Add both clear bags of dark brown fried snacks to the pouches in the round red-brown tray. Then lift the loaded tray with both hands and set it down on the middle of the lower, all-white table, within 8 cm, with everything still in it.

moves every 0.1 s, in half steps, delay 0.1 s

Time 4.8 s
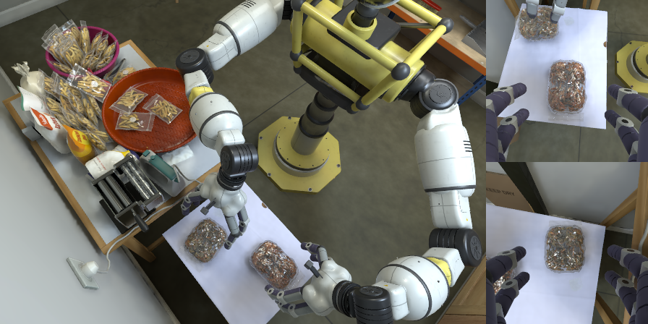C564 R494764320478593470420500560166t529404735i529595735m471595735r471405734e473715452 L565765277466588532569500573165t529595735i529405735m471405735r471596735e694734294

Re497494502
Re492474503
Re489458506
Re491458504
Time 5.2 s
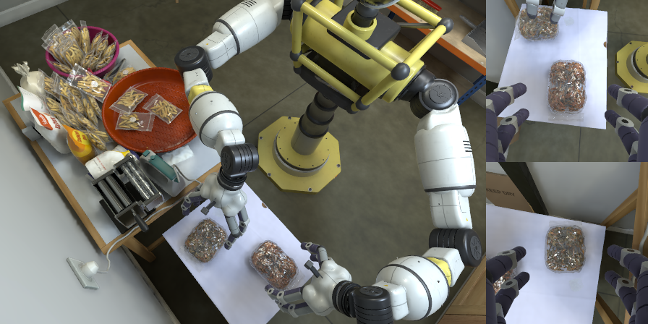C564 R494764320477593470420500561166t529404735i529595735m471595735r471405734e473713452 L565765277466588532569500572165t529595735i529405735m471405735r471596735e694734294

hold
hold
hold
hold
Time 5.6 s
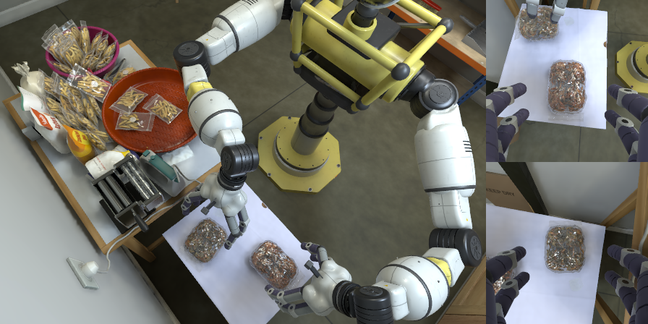C564 R494764320477593470420500561166t529404735i529595735m471595735r471405734e471708453 L565765277466588532569500573165t529595735i529405735m471405735r471596735e694734294

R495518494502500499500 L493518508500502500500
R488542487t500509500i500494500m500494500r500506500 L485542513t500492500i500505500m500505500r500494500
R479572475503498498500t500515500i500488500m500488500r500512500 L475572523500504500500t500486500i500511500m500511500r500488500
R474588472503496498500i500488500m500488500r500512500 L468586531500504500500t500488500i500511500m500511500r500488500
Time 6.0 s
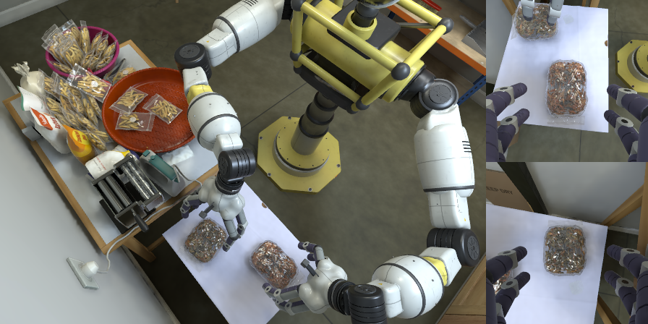C564 R492773317479594472420500560152t529413735i529590734m471590734r471411734e473711451 L562773279467588533570500571153t529588735i529410735m471410735r471590734e692738295

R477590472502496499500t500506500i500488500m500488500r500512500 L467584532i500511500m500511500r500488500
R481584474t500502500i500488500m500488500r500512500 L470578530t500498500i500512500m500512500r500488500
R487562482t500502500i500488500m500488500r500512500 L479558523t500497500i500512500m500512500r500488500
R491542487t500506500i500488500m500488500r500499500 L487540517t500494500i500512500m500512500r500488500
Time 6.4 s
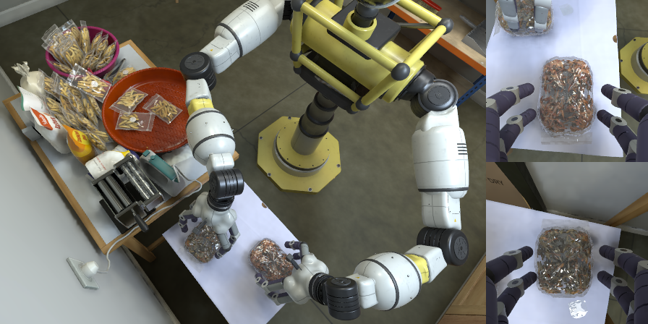C564 R488790312481594474419500559130t529419735i529574734m471574734r471424734e478718449 L556790286468589534571499570131t529581735i529425735m471425735r471575734e690745298

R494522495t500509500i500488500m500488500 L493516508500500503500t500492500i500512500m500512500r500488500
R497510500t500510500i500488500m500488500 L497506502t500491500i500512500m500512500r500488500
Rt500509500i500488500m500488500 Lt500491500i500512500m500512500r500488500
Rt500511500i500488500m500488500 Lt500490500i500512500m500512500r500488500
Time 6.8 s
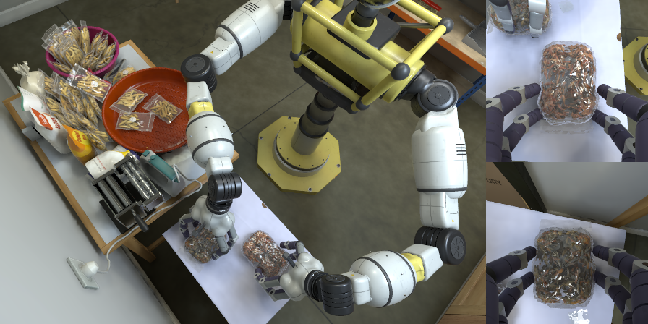C564 R487792311480594472419500559110t529428734i529563734m471563734r471420734e477720449 L555792287467588533571500570111t529572735i529435735m471437735r471563734e690746298

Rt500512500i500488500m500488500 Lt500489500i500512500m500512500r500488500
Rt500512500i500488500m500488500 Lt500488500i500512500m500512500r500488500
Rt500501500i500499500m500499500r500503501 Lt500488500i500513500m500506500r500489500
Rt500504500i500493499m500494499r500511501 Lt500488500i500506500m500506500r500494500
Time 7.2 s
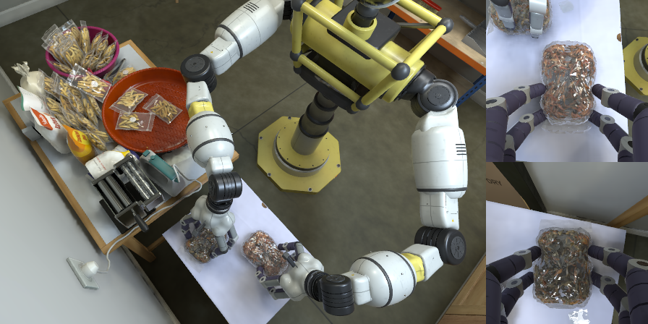C564 R487792311480594472419500559091t529437735i529554735m471553735r471419734e477720449 L555792287467588533571500570090t529561735i529445735m471448735r471553735e690746298

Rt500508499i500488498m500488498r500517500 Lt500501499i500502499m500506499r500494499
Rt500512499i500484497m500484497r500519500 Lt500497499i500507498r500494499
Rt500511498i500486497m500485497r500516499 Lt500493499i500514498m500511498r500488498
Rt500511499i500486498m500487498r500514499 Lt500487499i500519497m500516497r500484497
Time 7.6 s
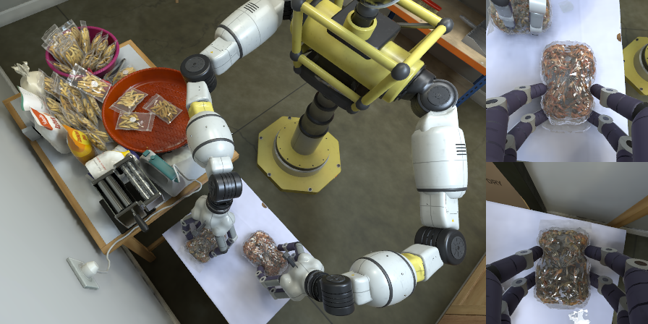C564 R487792311480594472419500559081t529441734i529547734m471546734r471431735e477720449 L555792287467588533571500570086t529558734i529447735m471451735r471550735e690746298

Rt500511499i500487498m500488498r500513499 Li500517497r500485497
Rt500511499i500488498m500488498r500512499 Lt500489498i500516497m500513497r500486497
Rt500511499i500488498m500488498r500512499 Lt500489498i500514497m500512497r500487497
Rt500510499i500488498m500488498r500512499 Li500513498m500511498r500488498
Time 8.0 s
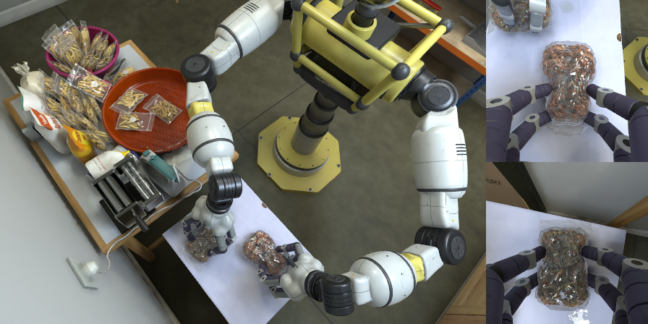C564 R487792311480594472419500559067t529448734i529540733m471539733r471438734e477720449 L555792287467588533571500570066t529549734i529458734m471462733r471539733e690746298

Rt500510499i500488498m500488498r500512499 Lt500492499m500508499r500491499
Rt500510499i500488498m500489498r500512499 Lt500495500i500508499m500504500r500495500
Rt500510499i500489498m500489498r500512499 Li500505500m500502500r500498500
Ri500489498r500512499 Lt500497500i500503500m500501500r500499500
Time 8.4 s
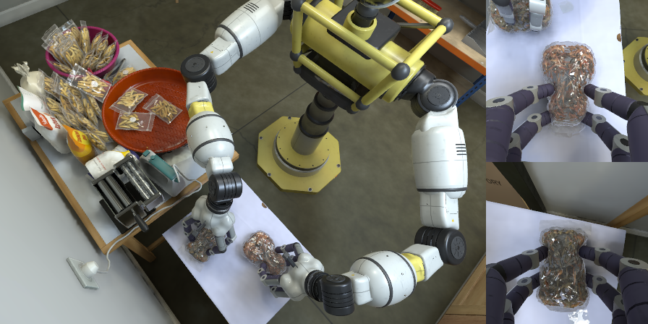C564 R487792311480594472419500559055t529454734i529534733m471534733r471444734e477720449 L555792287467588533571500570059t529546734i529461734m471464733r471535733e690746298

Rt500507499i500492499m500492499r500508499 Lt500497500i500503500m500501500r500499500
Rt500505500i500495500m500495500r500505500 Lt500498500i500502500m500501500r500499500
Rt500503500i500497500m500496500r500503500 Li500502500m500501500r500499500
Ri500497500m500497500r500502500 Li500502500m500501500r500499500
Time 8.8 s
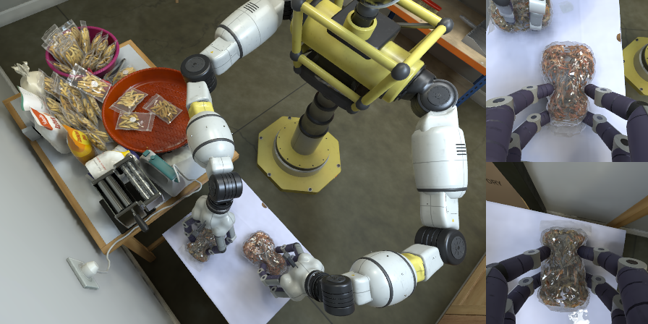C564 R487792311480594472419500559053t529456734i529534734m471534734r471445734e477720449 L555792287466588534571500570062t529547735i529460734m471463734r471537734e691746298

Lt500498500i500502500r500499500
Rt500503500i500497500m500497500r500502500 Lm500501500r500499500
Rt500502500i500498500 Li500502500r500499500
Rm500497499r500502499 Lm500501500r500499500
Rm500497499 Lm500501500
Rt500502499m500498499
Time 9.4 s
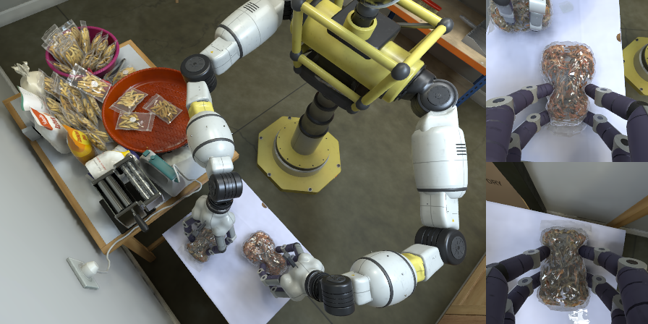C564 R487792311480594472419500559056t529454735i529536735m471535735r471443735e477720449 L555792287466588534571500570063t529548735i529459735m471462735r471538735e691746298

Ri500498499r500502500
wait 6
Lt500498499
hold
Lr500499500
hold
